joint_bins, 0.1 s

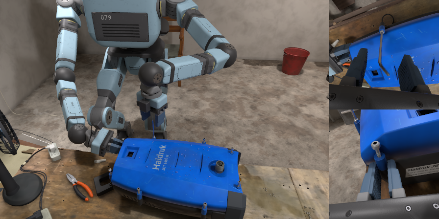R joints 45 -3 -44 46 -78 54 -85, 708 126 101, 6 96 -27, 100 -6 0, 15. L joints 67 35 -65 84 -110 98 14, 682 249 234, 0 0 -100, 50 87 0, 52. Torso joints 151. Camera 1342 374 742, -81 -10 -57, -12 99 -1

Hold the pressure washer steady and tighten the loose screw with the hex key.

128 128 128 128 128 128 128 0 126 127 131 128 126 130 166 33 128
